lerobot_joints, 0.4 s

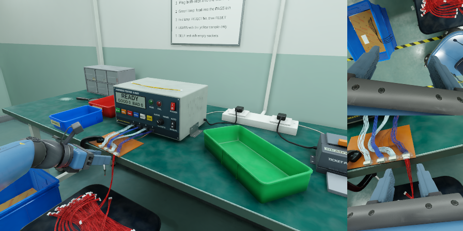R joints -1 6 67 -64 -47 -95, 579 -358 796, 57 -65 -50, -75 -66 0, 44. L joints -26 39 77 0 -109 135, 608 -39 1012, 11 -5 -99, -94 -33 -9, 94. Torso joints 725. Camera -52 -463 1171, 91 -20 -35, -22 -98 0
{"right_j1.pos": -0.6, "right_j2.pos": 6.4, "right_j3.pos": 67.1, "right_j4.pos": -64.4, "right_j5.pos": -47.0, "right_j6.pos": -95.0, "right_grip.pos": 47, "left_j1.pos": -25.7, "left_j2.pos": 38.8, "left_j3.pos": 76.9, "left_j4.pos": 0.1, "left_j5.pos": -108.6, "left_j6.pos": 134.9, "left_grip.pos": 100, "t1.pos": 725.0}

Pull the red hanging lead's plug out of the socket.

{"right_j1.pos": 2.1, "right_j2.pos": 11.5, "right_j3.pos": 53.1, "right_j4.pos": -72.3, "right_j5.pos": -41.4, "right_j6.pos": -85.1, "right_grip.pos": 21, "left_j1.pos": -25.7, "left_j2.pos": 38.7, "left_j3.pos": 76.9, "left_j4.pos": 0.1, "left_j5.pos": -108.6, "left_j6.pos": 134.9, "left_grip.pos": 100, "t1.pos": 725.0}
